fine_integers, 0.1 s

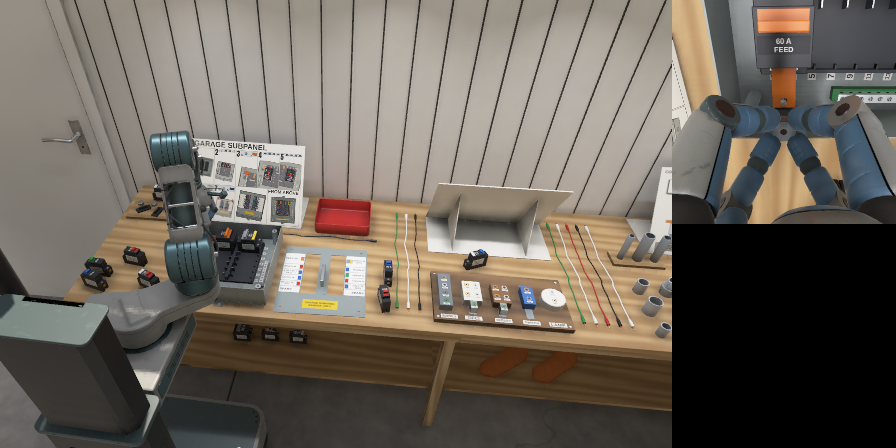R 517 10 905, -1 1 -100, -73 68 1, 17, tips 0 -18 156, 18 0 157, 0 18 157, -18 0 157. Base. Camera -621 -589 1939, 76 9 -65, 13 -99 1
51737,1030,90483,12522,-28779,-107,1685,0,-1792,15643,1776,0,15663,0,1793,15652,-1803,0,15679,0,0,0

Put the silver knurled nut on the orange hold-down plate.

51761,92,88454,12528,-28747,-51,191,0,-1031,15305,571,-100,15106,-100,496,15033,-405,-100,14982,-2,0,-2
